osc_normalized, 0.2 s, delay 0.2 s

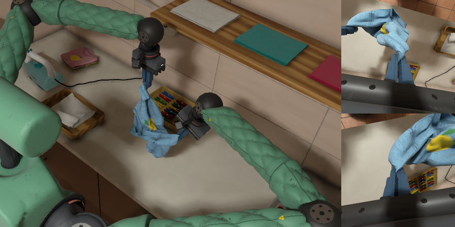R 627 -130 321, 0 42 -91, 1 91 42, 3. L 628 39 460, 0 0 -100, 1 100 0, 4. Base. Camera -229 -648 1340, 61 41 -68, 62 -78 8

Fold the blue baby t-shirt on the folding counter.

[0.000, 0.003, -0.002, 0.000, 0.000, 0.000, 1.00, 0.000, 0.005, 0.001, 0.000, 0.000, 0.000, 0.90, 0.000, 0.000, 0.000]
